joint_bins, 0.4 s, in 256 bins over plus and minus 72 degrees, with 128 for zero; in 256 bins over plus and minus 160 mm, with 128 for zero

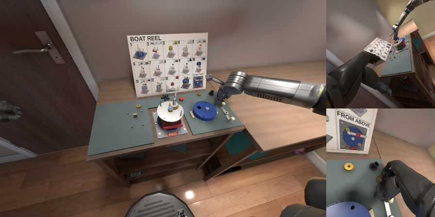R joints 117 67 -123 102 54 -65 89, 543 -435 4, 2 3 -100, 74 -67 0, 19, tips 17 23 106, 17 71 108, 6 43 74, -10 40 66, -21 39 59. L joints 88 100 -72 108 154 -62 -69, 388 344 186, 21 -45 -87, -37 78 -50, 96, tips 15 12 123, 21 -106 124, 4 -106 125, -13 -107 122, -28 -104 102. Torso joints 184. Base. Head -13 40. Camera 154 -19 463, 63 -17 -75, -22 -97 4

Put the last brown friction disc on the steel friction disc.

128 128 128 128 128 128 128 32 129 131 128 129 122 128 128 128 128 128 128 128 128 128 128 128 128 128 128 128 128 128 255 128 128 128 128 128 128 128 128 128 128 128 128 128 128 128 128 128 128 128 128 128
